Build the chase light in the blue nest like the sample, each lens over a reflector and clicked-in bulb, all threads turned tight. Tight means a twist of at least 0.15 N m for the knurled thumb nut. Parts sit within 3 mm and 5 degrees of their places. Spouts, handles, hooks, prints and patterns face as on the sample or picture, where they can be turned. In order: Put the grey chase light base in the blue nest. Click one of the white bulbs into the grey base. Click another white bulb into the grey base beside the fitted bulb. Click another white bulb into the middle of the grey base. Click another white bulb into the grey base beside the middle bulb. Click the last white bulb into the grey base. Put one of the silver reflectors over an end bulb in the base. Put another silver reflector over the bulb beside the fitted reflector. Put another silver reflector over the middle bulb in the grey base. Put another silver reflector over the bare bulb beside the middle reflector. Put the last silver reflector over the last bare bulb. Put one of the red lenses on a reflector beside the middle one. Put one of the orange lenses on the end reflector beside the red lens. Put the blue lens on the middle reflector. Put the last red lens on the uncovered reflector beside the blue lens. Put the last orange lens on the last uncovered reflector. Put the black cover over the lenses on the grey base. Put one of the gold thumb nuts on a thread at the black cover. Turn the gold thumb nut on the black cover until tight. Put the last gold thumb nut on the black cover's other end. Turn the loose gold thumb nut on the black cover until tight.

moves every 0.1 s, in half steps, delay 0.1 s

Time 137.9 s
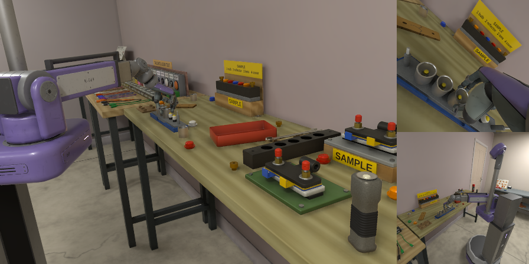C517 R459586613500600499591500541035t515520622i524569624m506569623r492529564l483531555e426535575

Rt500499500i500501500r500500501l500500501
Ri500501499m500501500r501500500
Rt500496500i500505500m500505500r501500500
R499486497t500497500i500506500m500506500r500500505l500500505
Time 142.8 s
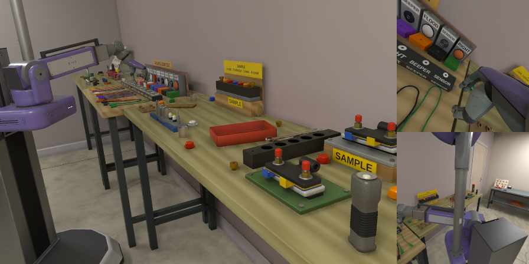C517 R411568739500600499596500529042t515519622i523576623m506576623r492531578l482532570e372520707

B488521497
B491516498
B493512499
B496508499
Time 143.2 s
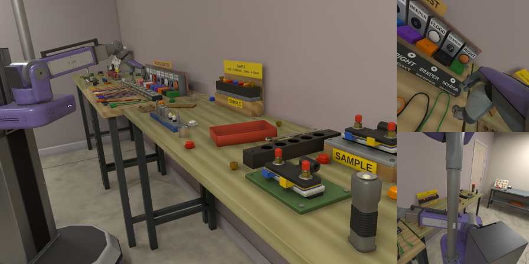C517 R408568747500600499596500528042t515519622i523576623m506576623r492531578l482532570e369520714

B498505499
hold
hold
hold
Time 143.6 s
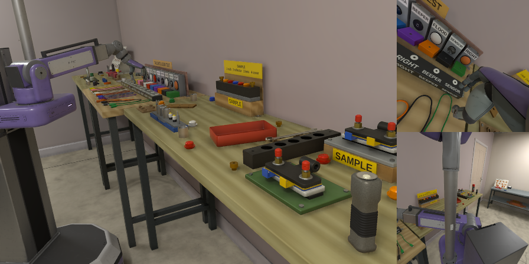C517 R408568748500600500596500528042t515519622i523576623m506576623r492531578l482532570e369520716

hold
R519502493
R542504485500498500500t500497500i500503500m500503500
R567508477500496500500t500495500i500505500m500505500
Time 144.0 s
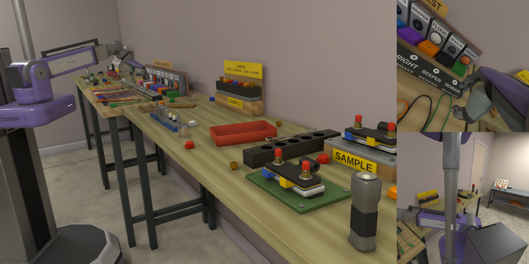C517 R410569748500600499596500528043t515519622i523576623m506576623r492531578l482532570e373521715

R585512472500494500500
R594514468
R598514467501496498500
R599514465501494498500
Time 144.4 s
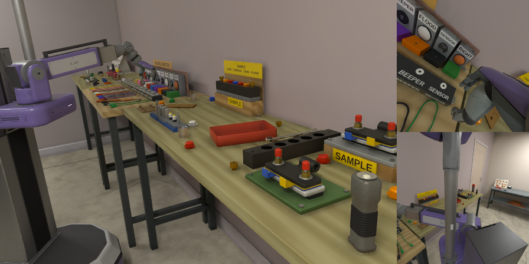C517 R428571742499600499595501531052t515514622i523581623m506581623r492531578l482532570e389523710

R601514466502494499500
R598512467502494499500
R598512467501494498500
R599514465
